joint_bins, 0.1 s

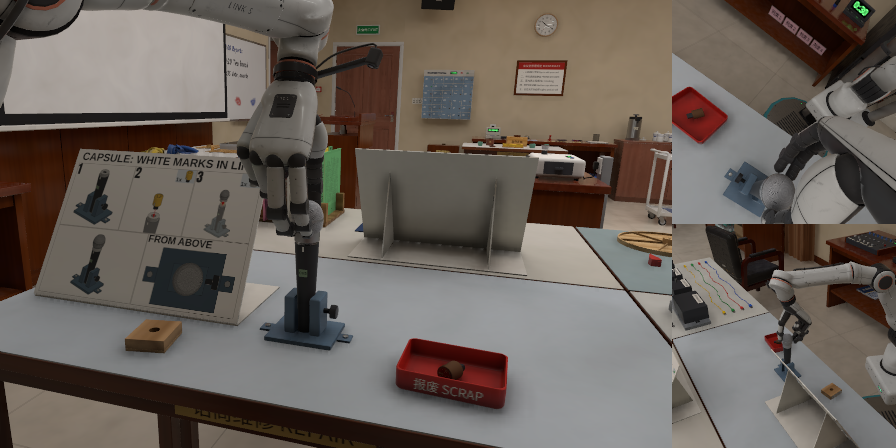R joints -4 22 70 -54 132 115, 610 2 202, 32 11 -94, -88 -33 -33, 52, tips 22 28 177, 34 101 178, 9 101 177, -14 61 79, -31 59 72. Torso joints 344. Camera 39 -477 364, 78 58 -23, 60 -80 3

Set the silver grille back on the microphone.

127 125 133 127 120 109 109 128 128 128 128 128 128 128 128 128 128 128 130 129 126 132 128
